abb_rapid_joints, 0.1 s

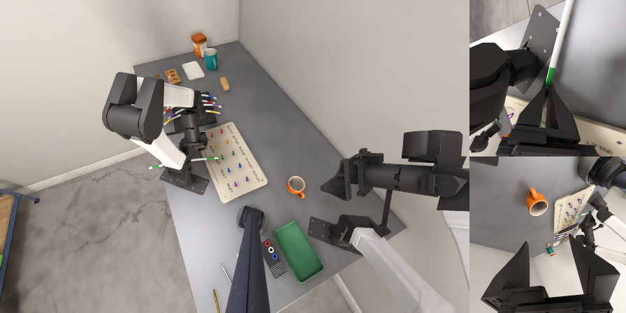R joints 16 -50 126 73 55 -18, 149 -184 179, 24 67 -71, -73 60 32, 75. L joints -6 -7 140 76 80 -75, 132 321 32, -47 -22 -86, 79 33 -51, 8. Camera -98 23 628, 46 17 -87, 35 -94 0
T_ROB_R: MoveAbsJ [16.1,-49.9,126.2,73.4,54.9,-17.7], vmax, fine, tool0;
T_ROB_R: g_MoveTo 75.0;
T_ROB_L: MoveAbsJ [-6.0,-7.3,140.4,76.5,80.4,-75.5], vmax, fine, tool0;
T_ROB_L: g_MoveTo 7.7;

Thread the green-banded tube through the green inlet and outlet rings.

T_ROB_L: MoveAbsJ [-5.1,-7.0,140.2,76.5,80.2,-74.8], vmax, fine, tool0;
T_ROB_L: g_MoveTo 0.0;
